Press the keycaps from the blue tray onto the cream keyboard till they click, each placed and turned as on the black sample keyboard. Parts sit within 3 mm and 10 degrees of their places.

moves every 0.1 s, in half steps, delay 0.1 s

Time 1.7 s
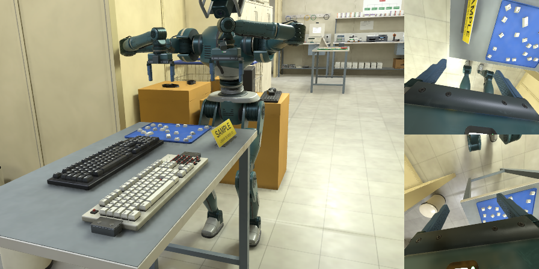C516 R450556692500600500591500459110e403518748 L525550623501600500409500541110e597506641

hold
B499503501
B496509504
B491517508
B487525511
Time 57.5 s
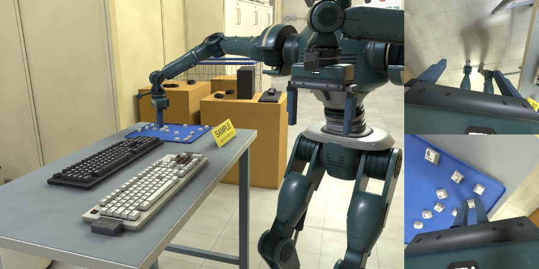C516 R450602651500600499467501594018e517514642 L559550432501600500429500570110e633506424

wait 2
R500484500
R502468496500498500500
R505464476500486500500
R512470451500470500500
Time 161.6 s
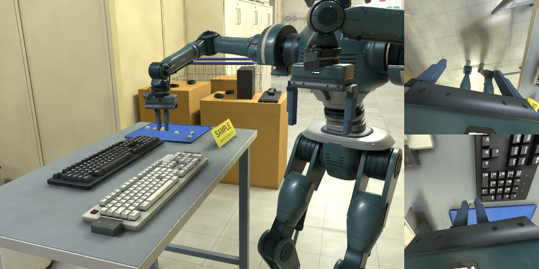C516 R462586574500600500404500529018e507515632 L559550432501600500429500570110e633506424

R509498357500574500500
R509498357500574500500
R511502357500576500500
R509502357499576502500
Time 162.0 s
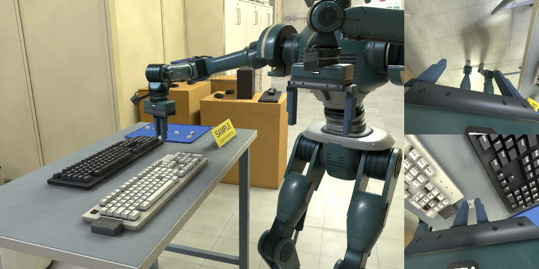C516 R464585541501600499437501578018e495542605 L559550432501600500429500570110e633506424

R510504355499574502500
R511508357500574500500
R510510359500574500500
R508514369499568502500
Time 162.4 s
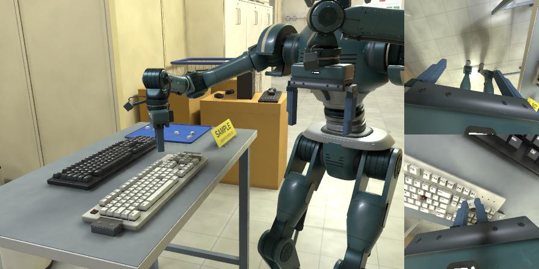C516 R466586514500600499481501598018e493548583 L559550432501600500429500570110e633506424

R507516382499562502500
R506518407499550502500
R505520431499538502500
R502518458499524502500
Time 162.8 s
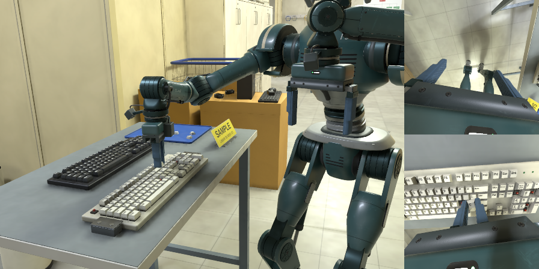C516 R468589490500600500525500597018e496548558 L559550431501600500429500570110e633506424

R500514478497514501500
R499508493498506499500
hold
R500500500500500500500
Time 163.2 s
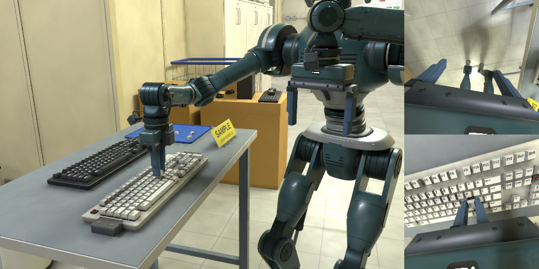C516 R468592484500600499537501593018e498548552 L559550432501600500429500570110e633506424

hold
hold
R502506501
R504510500
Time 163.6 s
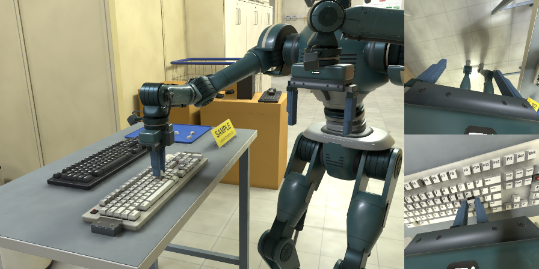C516 R468592484500600499537501593018e498548552 L559550432501600500429500570110e633506424

R502512501
R500510500
R500506500
hold
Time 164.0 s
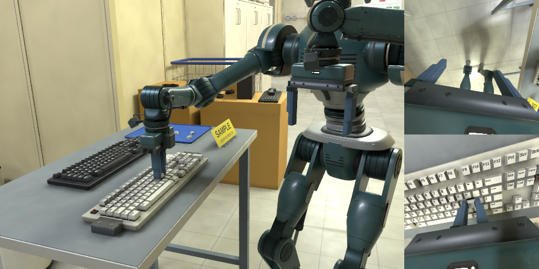C516 R468594484500600499537501593018e499549552 L559550432501600500429500570110e633506424

hold
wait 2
R500500500500500500510
R500500500500500500504
hold
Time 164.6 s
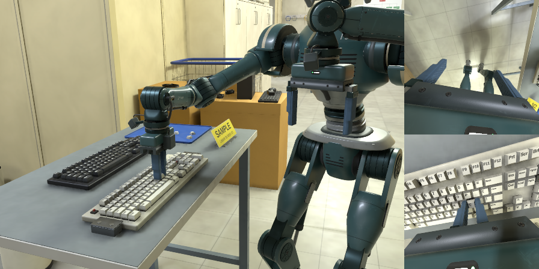C516 R468594484500600499537501593019e499549552 L559550432501600500429500570110e633506424

hold
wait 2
R500496500
R500492500500500500479
R500492500
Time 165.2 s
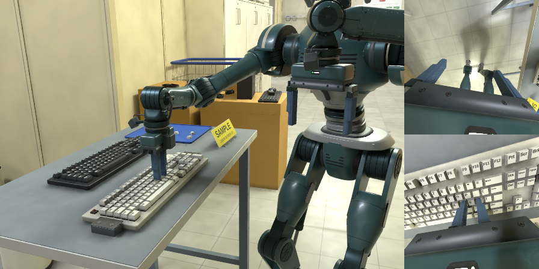C516 R468594484500600499537501593022e499549552 L559550432501600500429500570110e633506424

hold
hold
hold
hold
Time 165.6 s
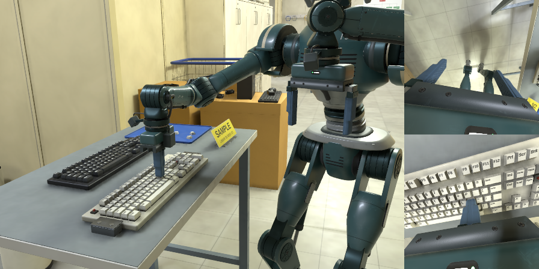C516 R468593484500600499537501593000e499549552 L559550432501600500429500570110e633506424

R500502500
R500510500
R500518500
R500524500
R501530503
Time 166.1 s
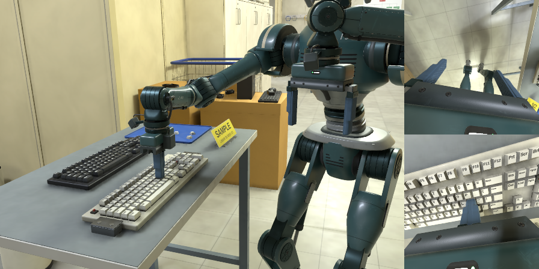C516 R468594484500600499537501593000e499549552 L559550432501600500429500570110e633506424

R501530503
hold
hold
hold
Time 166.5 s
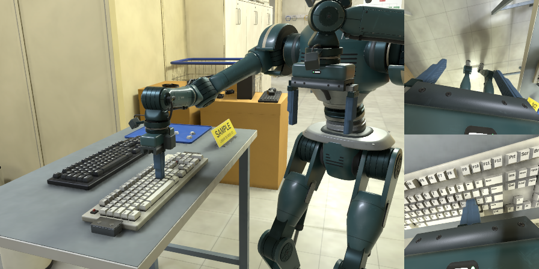C516 R468595484499600499537502593000e499549552 L560550432500600500429500570110e633506424

R499504502
R500480506503500499523
R496472526501502498500
R490472550
